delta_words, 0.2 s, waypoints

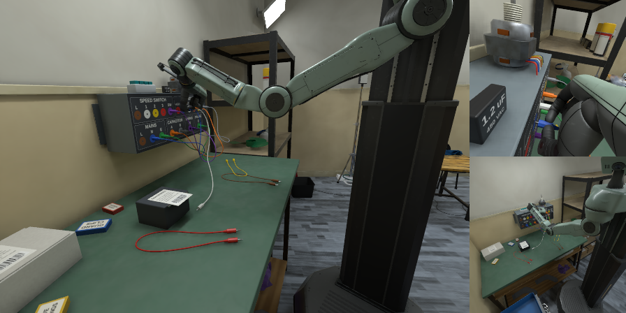R -209 62 961, -34 88 34, 50 -14 86, 0, tips 21 43 129, 25 67 131, 8 54 76, -13 52 68. Base. Camera 1173, -1 28 96, 100 3 0

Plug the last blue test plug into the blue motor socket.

R left 8 down 1 away 5 tipaway 0t505525485i505478484m500500500r500500500 B500500500
